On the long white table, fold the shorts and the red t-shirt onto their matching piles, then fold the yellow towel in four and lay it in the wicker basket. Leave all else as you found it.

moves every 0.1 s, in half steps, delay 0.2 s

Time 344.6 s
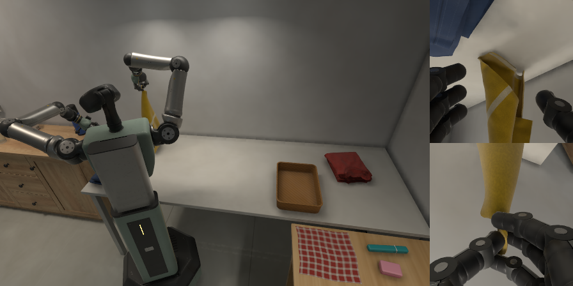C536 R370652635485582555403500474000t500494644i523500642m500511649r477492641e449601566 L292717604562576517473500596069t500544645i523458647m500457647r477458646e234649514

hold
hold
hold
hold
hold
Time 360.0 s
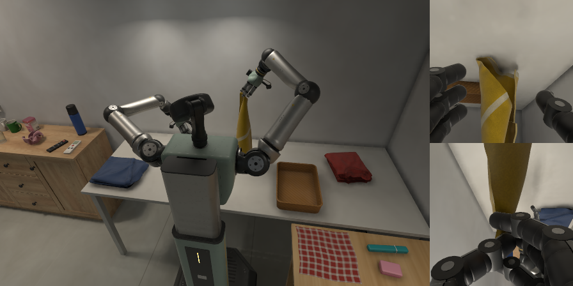C536 R533647576449583524469508405000t500505639i523499642m500514651r477490641e588611484 L450717588563576487520500598069t500544645i523458647m500457647r477458646e358649535

hold
hold
hold
hold
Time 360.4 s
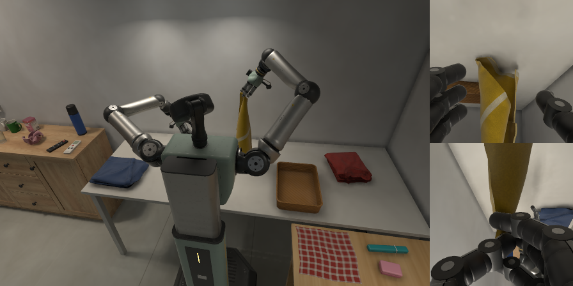C536 R533647576449583524469508405000t500505639i523499642m500514651r477490641e588611484 L450717588563576487520500598069t500544645i523458647m500457647r477458646e358649535

hold
hold
hold
hold
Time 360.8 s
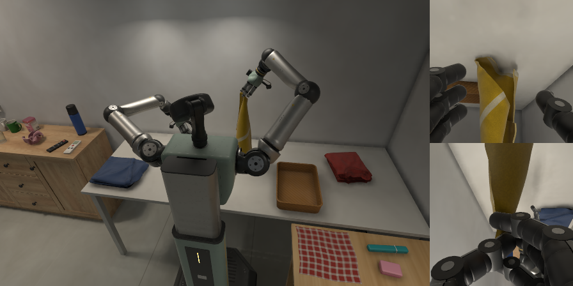C536 R533647576449583524469508405000t500505639i523499642m500514651r477490641e588611484 L450717588563576487520500598069t500544645i523458647m500457647r477458646e358649535

L518494500499502496500t500498500i500502500m500502500r500503500
L542490503499504493500t500494500i500506500m500506500r500506500
L566486506496506490500t500491500i500509500m500509500r500509500
L585482508495508486500t500489500i500511500m500511500r500511500
L590480508495510483500t500488500i500512500m500511500r500512500
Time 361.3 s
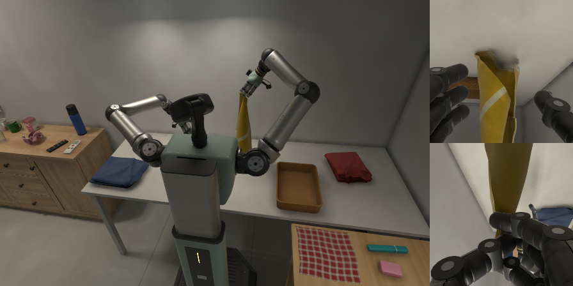C536 R533647576450583524469509405000t500505639i523499642m500514651r477490641e588611484 L459715589566573484523501597060t500540645i523462647m500462647r477463646e362649539

L589480510495510483500t500495500i500503500m500503500r500503500
L590480508495508483500t500493499i500504500m500504499r500503500
L589480507495508483500t500498500
L589480507497508481500t500495500i500505500m500506500r500505500e557516538
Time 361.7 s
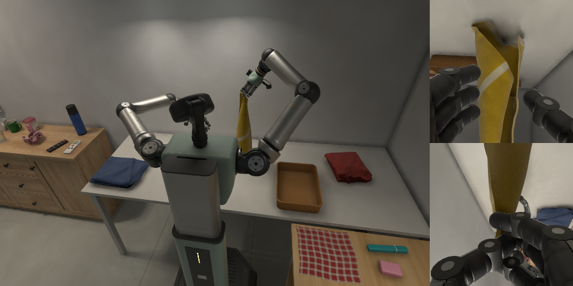C536 R533647576449583524469508405000t500505639i523499642m500514651r477490641e588611484 L479711592573564476530502595043t500531645i523471647m500470647r477471646e373652548

L589480510497508481500t500493498i500503499m500504499r500503499
L582482508497508484500t500485495i500508498m500508498r500507498
L576484508495506486500t500499500i500501500m500501500r500502500
L561486505497506487500t500497500i500502500m500502500r500502500
